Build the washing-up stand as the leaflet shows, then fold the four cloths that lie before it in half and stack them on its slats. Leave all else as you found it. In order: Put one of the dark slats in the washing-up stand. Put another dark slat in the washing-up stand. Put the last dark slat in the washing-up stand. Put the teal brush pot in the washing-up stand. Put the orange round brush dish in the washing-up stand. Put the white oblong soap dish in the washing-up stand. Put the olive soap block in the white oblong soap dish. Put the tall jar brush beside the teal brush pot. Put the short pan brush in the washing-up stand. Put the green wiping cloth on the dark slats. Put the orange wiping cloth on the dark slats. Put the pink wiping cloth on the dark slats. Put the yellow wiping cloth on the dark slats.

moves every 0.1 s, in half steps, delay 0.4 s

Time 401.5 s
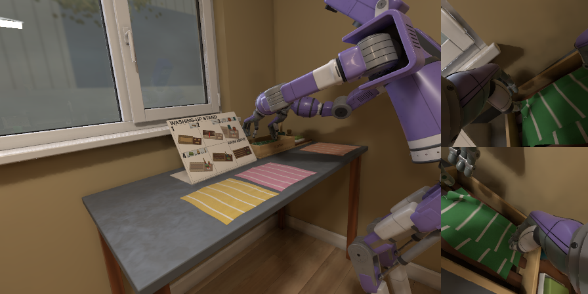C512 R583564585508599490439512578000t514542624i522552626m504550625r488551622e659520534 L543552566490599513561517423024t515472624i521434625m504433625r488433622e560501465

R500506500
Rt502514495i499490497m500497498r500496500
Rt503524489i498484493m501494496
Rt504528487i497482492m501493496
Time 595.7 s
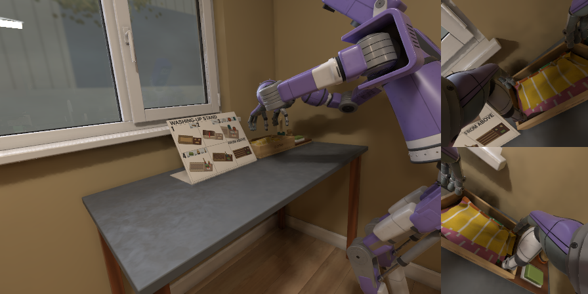C512 R591541578503600497439505579081t515499625i521595626m504595625r487595622e674515545 L555541549503600496562495421079t515500625i521406626m504406626r488408622e554499459

R527488465500500500500 L518488457
R527488465 L516490456500500500500
R527490465500500500500 L516490456e486494470
R527490465 L516490456502500501500
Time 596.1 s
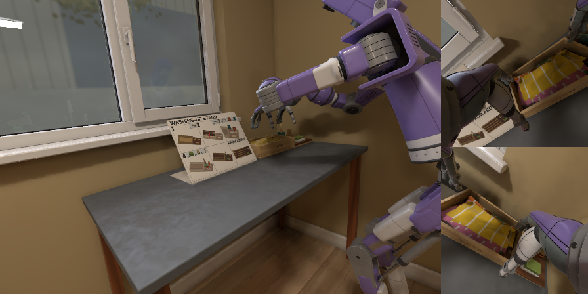C512 R597537571502600498439503579096t515488623i521605624m504606625r487607622e680517545 L558537540502600497562497421096t515512623i521395625m504394626r487393621e550499451

R527490465500500500500e522500502 L516488459
R527490465 L516490459
R527490465503500500500 L516490456
R525490467 L515490458499500502500
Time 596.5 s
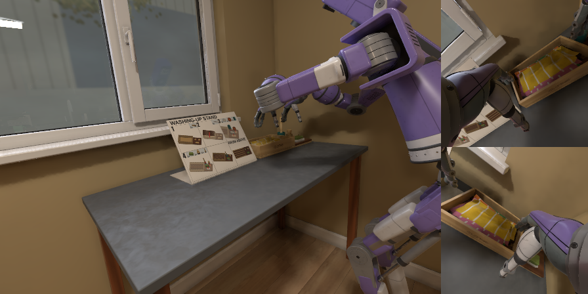C512 R603535563501600499439502579096t515488623i521606624m504606625r487607622e685519545 L562535531501600498561498421096t515513623i521395624m504394626r487393622e547499444

R525492467 L516492459
R523492470 L512492463500500500500
R516494477 L510494472
R512496486500500500500 L507496482500500500500
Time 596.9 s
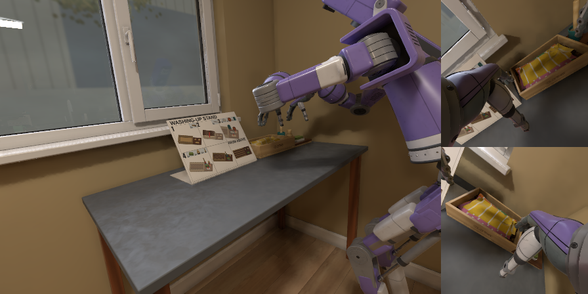C512 R609533555501600500439500579096t515488623i521606624m504606625r487607622e689519545 L565533522501600499561499421096t515513623i521395624m504394626r487393622e544499438

R506498492 L505498491
L501498496
hold
L500500500
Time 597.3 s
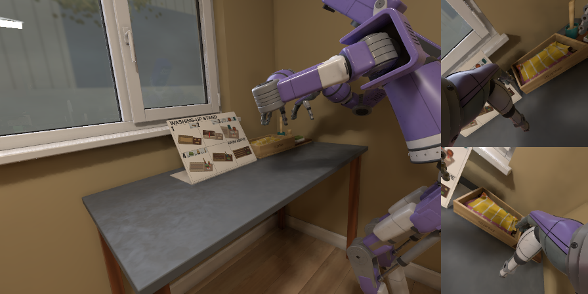C512 R613531550501600500439500579096t515488623i521606624m504606625r487607622e692520544 L568531514500600500561500421096t515513623i521395624m504394626r487393622e543499432

hold
hold
hold
hold
hold
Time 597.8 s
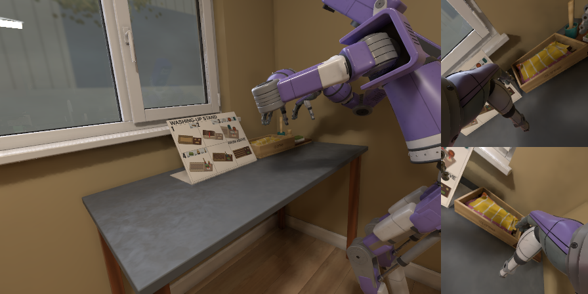C512 R614531549501600500439500579096t515488623i521606624m504606625r487607622e692520544 L568531514500600500561500421096t515513623i521395624m504394626r487393622e543499432

hold
hold
hold
R501500498
hold
R500500500
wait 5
